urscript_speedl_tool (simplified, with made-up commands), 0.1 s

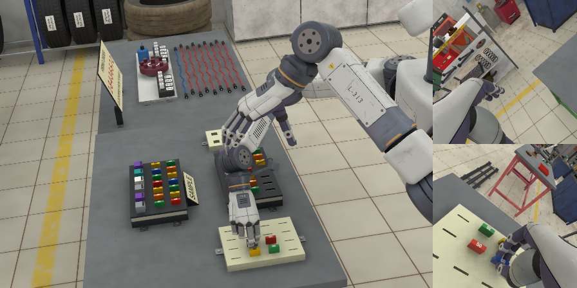R 11 1028 1291, 0 100 0, 14 0 -99, 4, tips 15 37 123, 24 56 125, 7 56 125, -9 40 63, -21 39 58. L 37 557 985, 0 100 0, 100 0 3, 96, tips 15 12 123, 21 -106 124, 4 -106 125, -13 -107 122, -28 -104 102. Base. Camera 1922, -4 49 87, 100 8 0

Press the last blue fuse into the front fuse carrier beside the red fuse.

right: speedl(in_tool([-0.001, 0.000, -0.089, 0.00, 0.00, 0.00]), a=5)
right: rq_move(255)
right: set_thumb([0.000, 0.000, 0.000])
right: set_index([0.000, 0.000, 0.000])
right: set_middle([0.000, 0.000, 0.000])
right: set_ring([0.000, 0.000, 0.000])
right: set_little([0.001, 0.010, -0.018])
left: speedl(in_tool([0.000, 0.000, 0.000, 0.00, 0.00, 0.00]), a=5)
left: rq_move(0)
left: set_thumb([0.000, 0.000, 0.000])
left: set_index([0.000, 0.000, 0.000])
left: set_middle([0.000, 0.000, 0.000])
left: set_ring([0.000, 0.000, 0.000])
left: set_little([0.000, 0.000, 0.000])
set_base([0.000, 0.000, 0.00])
